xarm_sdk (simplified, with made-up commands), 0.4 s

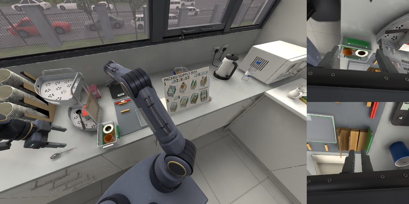R 613 -240 171, -1 -38 -93, 100 -3 0, 13. L 464 203 195, -5 -42 -91, 99 -12 0, 80. Base. Head -35 49. Camera 38 -44 695, 54 -38 -75, -58 -81 0
right.set_servo_cartesian([612.9, -240.3, 171.1, -179.8, 22.2, 88.4])
right.set_gripper_position(100)
left.set_servo_cartesian([464.5, 203.0, 194.5, -179.9, 25.0, 83.2])
left.set_gripper_position(618)
base.move(0.0, 0.0, 0.0)
head.move(-35.4, 48.7)

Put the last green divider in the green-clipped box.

right.set_servo_cartesian([637.8, -284.3, 167.7, -179.9, 22.5, 77.2])
left.set_servo_cartesian([464.4, 202.5, 194.6, -179.9, 25.0, 83.1])
